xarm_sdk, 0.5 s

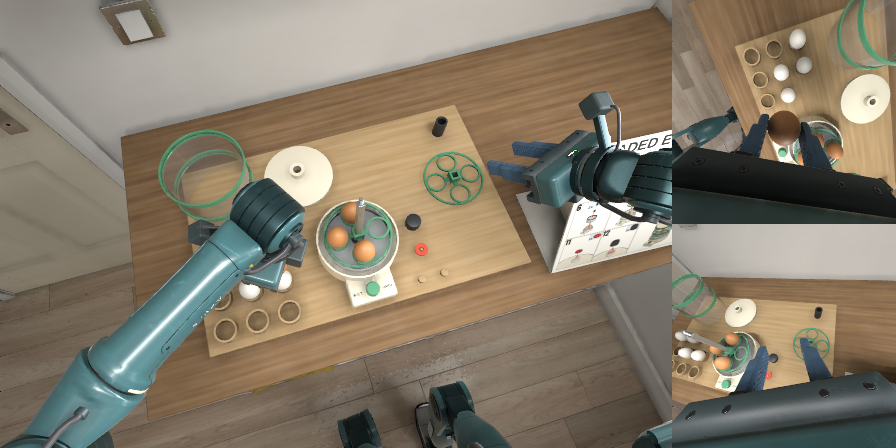R 518 -198 1158, 67 26 -69, 36 -93 0, 44. L 478 192 1103, 7 13 -99, 86 -51 0, 42. Base. Camera 293 134 1682, 35 -8 -93, -28 -96 -2
right.set_servo_cartesian([518.1, -197.9, 1157.9, -179.9, -46.0, 21.2])
right.set_gripper_position(342)
left.set_servo_cartesian([477.7, 192.0, 1102.5, -179.8, -8.3, 59.5])
left.set_gripper_position(323)
base.move(0.0, 0.0, 0.0)

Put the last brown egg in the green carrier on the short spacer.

right.set_servo_cartesian([518.1, -197.8, 1157.6, -179.8, -46.0, 21.2])
left.set_servo_cartesian([508.6, 84.9, 1162.9, -180.1, -8.4, 71.8])
left.set_gripper_position(293)
